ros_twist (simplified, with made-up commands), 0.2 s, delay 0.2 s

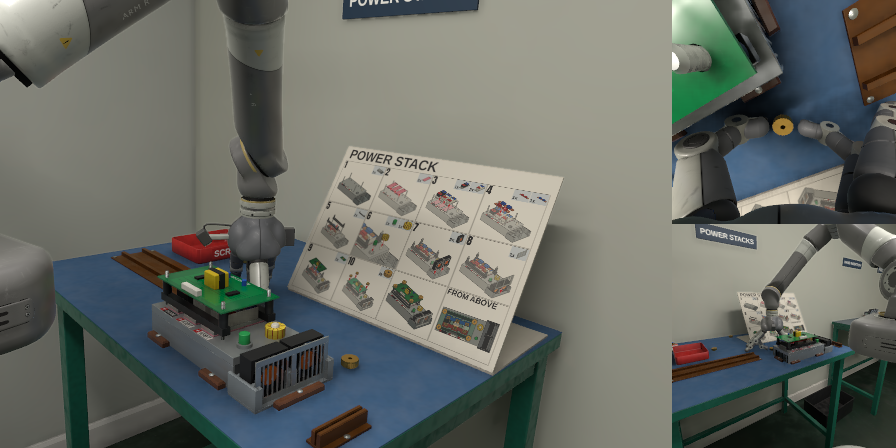R 575 9 6, 0 0 -100, 71 70 0, 35, tips 0 -31 157, 30 122 159, 0 28 160, -30 125 157. Base. Camera -133 -564 391, 84 49 -24, 52 -85 6

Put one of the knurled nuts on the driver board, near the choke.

twist: {linear: {x: 0.000, y: 0.000, z: 0.000}, angular: {x: 0.00, y: 0.00, z: 0.00}}
gripper: {position: 0.018}
thumb: {thumb_x: 0.000, thumb_y: 0.061, thumb_z: 0.001}
index: {index_x: 0.000, index_y: 0.000, index_z: 0.000}
middle: {middle_x: 0.000, middle_y: -0.057, middle_z: -0.001}
ring: {ring_x: 0.000, ring_y: 0.000, ring_z: 0.000}
cmd_vel: {linear: {x: 0.000, y: 0.000}, angular: {z: 0.00}}
